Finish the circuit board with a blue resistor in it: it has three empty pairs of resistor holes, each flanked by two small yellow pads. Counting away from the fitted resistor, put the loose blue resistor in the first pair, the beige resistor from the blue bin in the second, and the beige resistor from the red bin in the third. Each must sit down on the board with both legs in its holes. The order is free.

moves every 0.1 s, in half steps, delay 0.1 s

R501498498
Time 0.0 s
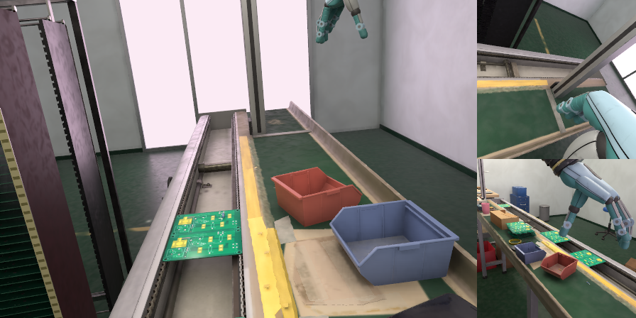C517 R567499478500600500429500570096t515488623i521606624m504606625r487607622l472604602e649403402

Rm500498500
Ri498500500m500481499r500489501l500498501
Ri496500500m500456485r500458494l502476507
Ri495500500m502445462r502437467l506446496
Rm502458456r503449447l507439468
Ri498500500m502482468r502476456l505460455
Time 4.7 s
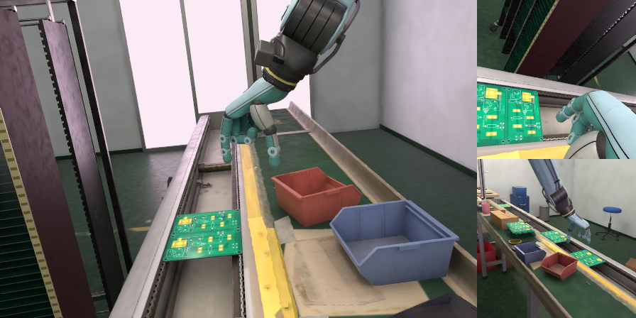C517 R501545390500600500416500554050t515502625i516591626m506544575r490540566l479539559e591427403

R476494438536510475500t500510500i500489500
R479494446530508478500t500510500i500490500
R484496458525506483500t500509500i500490500
R490496473t500509500i500490500
Rt500509500i500494500
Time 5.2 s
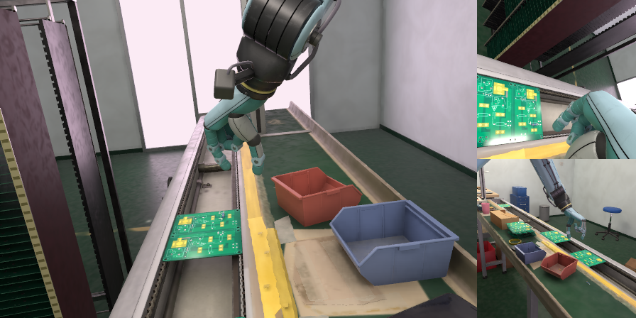C517 R497544379516596522420500559028t515517625i516575626m506544575r490540566l479539559e581436392

Rt500501499i500496499
Rt501511498i501486497m500500498r500500498l500500499
Rt500502500i499499500m500499500r500500499l500500501
Rt500505499i500496499m500500499l500500501
R503498499499504502500t499498501i499506501m500500501r500500501
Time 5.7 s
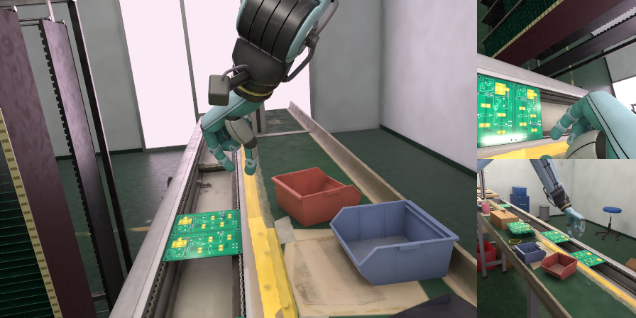C517 R497544378517596523420500560013t516526624i516565625m506543574r490540565l479539559e579438390

R503500497499510502500
R503500495497518505500
R502502492497526507500
R500502491495532511500
R501504489495536511500
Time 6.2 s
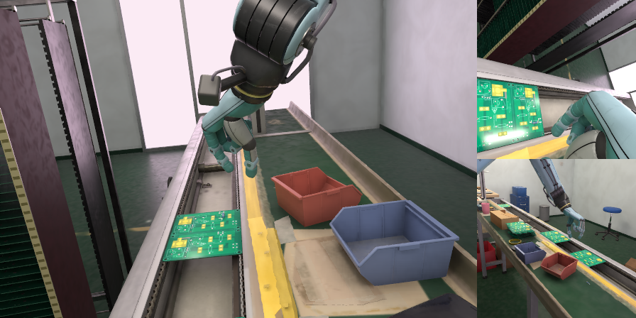C517 R497545377517597520427499568016t515525625i515568625m506544574r490540566l479539560e578439389

R501504487495540511500
R502504486494540513500
R501504487494542513500
R501504487494540513500
R501506487495540511500
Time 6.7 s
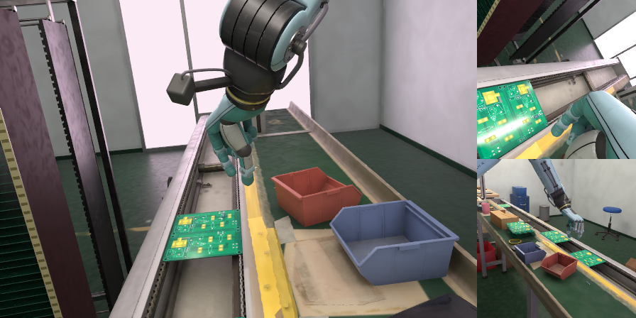C517 R496546375513599511450497586016t515525625i515568625m506544574r490540566l479539560e576442385

R503504488494540513500
R503504488494540513500e490516480
R504504486494540513500
R502504486495540511500
R501504487495538511500
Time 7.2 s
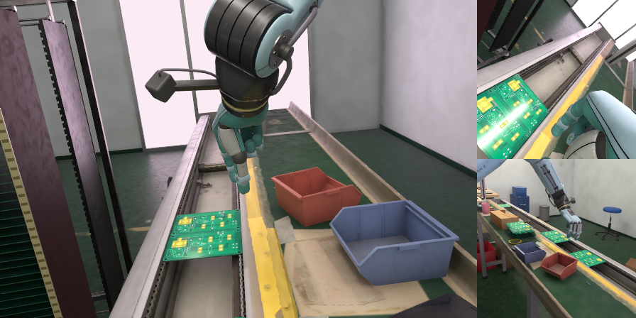C517 R496548372506600504477497597016t515525625i515568625m506544574r490540566l479539560e573446382

R502504490495534511500
R502502490496528509500
R503500493496520505500
hold
hold
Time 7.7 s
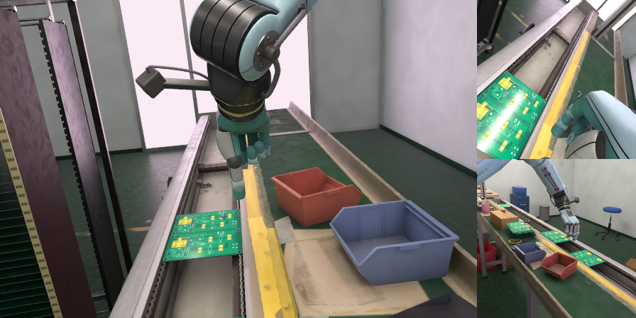C517 R496549369500600500498500600016t515525625i515568625m506544574r490540566l479539560e572448380

hold
R518498495
R535498487
R558498478
R577500472
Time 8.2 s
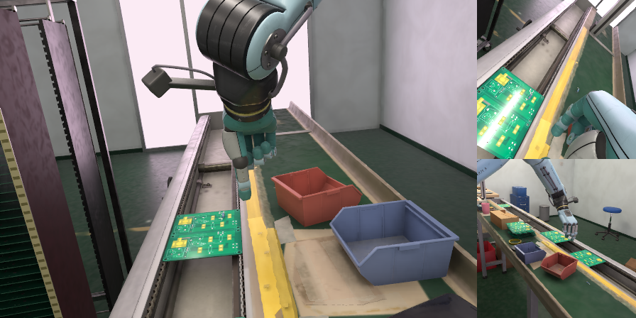C517 R499549368500600500499500600016t515525625i515568625m506544574r490540566l479539560e572447380

R595502467500498500500
R605502463500496500500e544450481
R611504461500496500500
R613506460500496500500
R611510461500496500500
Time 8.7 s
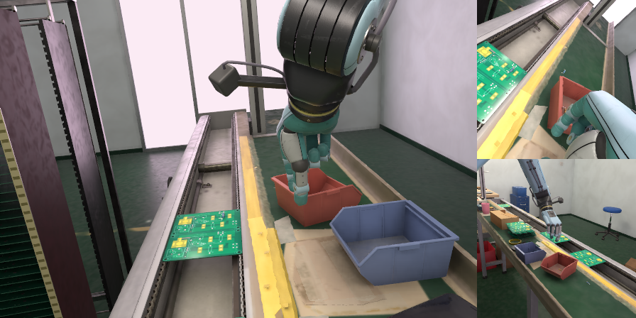C517 R519550361500600500497500600016t515525625i515568625m506544574r490540566l479539560e580438377

R607510464500496500500
R596512465500496500500
R583514472
R564514477
R548512482
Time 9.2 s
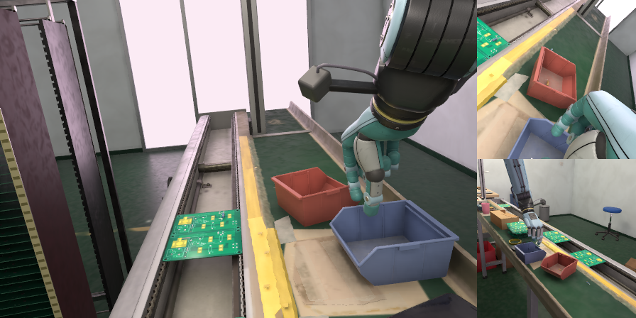C517 R539553354499600500495500600016t515525625i515568625m506544574r490540566l479539560e588431373

R529506489
R516502494
hold
hold
hold
R496506500500502500500
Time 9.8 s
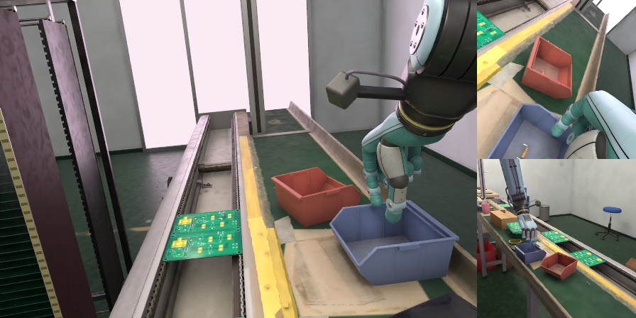C517 R544554352500600500495500600016t515525625i515568625m506544574r490540566l479539560e589431372

R488516501500504500500
R486532502
R488546501500504500500e472532485
R493554501500504500500e469536481
R496556500e471536482
